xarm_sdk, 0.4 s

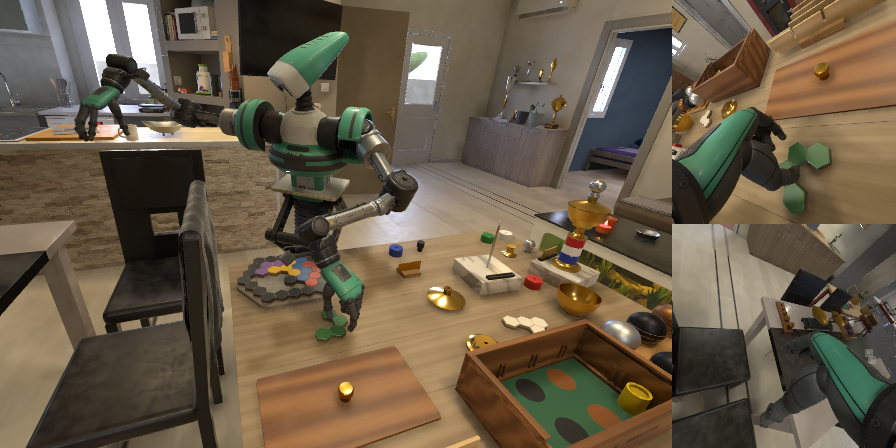R 465 -452 370, 0 0 -100, 100 0 0, 96, tips 15 -12 123, 21 106 124, 4 106 125, -13 107 122, -28 104 102. L 598 351 40, 0 0 -100, -33 -94 0, 29, tips 15 -16 124, 15 -77 125, 6 -44 74, -10 -40 66, -22 -39 59. Base. Camera 1154 514 551, -86 -29 -41, -34 94 5
right.set_servo_cartesian([465.2, -452.4, 370.4, 179.8, -0.3, 90.0])
right.set_gripper_position(850)
right.move_thumb(14.9, -12.1, 123.1)
right.move_index(21.1, 105.7, 124.2)
right.move_middle(4.0, 106.3, 125.3)
right.move_ring(-12.5, 106.7, 121.6)
right.move_little(-28.1, 104.4, 102.2)
left.set_servo_cartesian([597.7, 350.8, 40.5, -180.0, -0.2, -19.5])
left.set_gripper_position(259)
left.move_thumb(14.8, -16.2, 124.2)
left.move_index(15.1, -77.1, 125.4)
left.move_middle(6.4, -43.9, 73.9)
left.move_ring(-10.0, -40.4, 65.7)
left.move_little(-21.7, -38.5, 59.5)
base.move(0.0, 0.0, 0.0)

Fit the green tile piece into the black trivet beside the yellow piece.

right.set_servo_cartesian([465.4, -452.4, 370.3, 179.8, -0.3, 90.0])
right.move_thumb(14.9, -12.0, 123.1)
left.set_servo_cartesian([597.0, 349.4, 19.0, -180.0, -0.2, -19.7])
left.set_gripper_position(258)
left.move_thumb(14.9, -16.8, 124.2)
left.move_middle(6.4, -44.0, 73.2)
left.move_ring(-10.0, -40.3, 65.4)
left.move_little(-21.3, -38.6, 58.9)
